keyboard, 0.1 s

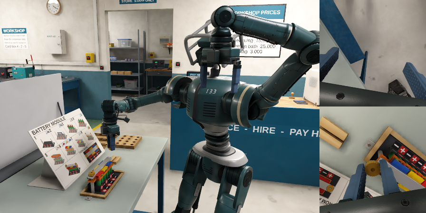R -238 475 1111, 0 100 1, 59 0 -81, 24. L 188 116 760, 0 100 0, 63 0 -78, 110. Base. Camera 610, 0 23 97, 100 -1 0

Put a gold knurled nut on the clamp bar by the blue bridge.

R> a3 r2 s8 q1 x24
